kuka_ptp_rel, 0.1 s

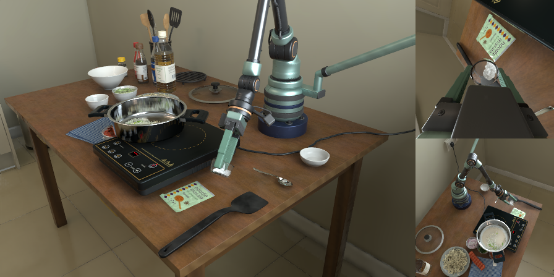R joints -19 22 136 -21 80, 426 143 80, 64 21 -74, -64 -39 -66, 62. Camera 948 721 556, -57 -69 -45, -76 65 -3

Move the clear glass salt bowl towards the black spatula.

PTP_REL {A1 -0.07, A2 0.78, A3 -3.88, A4 8.54, A5 0.14}
GRIP(51.6)
